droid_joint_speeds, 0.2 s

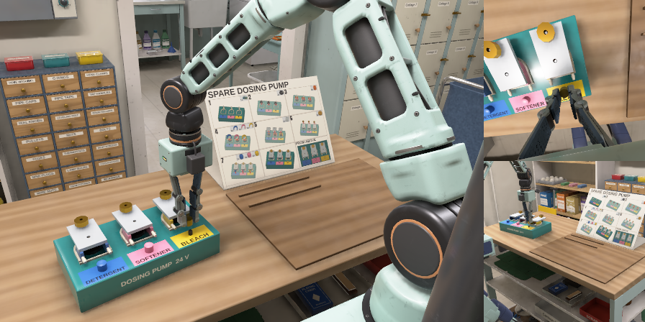R joints -2 34 23 102 -17 47 25, 496 166 113, 0 0 -100, 14 -99 0, 18. Torso joints 344. Base. Camera -201 415 635, 78 -42 -46, -46 -89 3

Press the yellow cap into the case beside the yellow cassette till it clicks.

[0.00, -0.01, -0.01, 0.07, -0.01, -0.06, 0.01, 1.00, 0.000, 0.000, 0.000, 0.00]
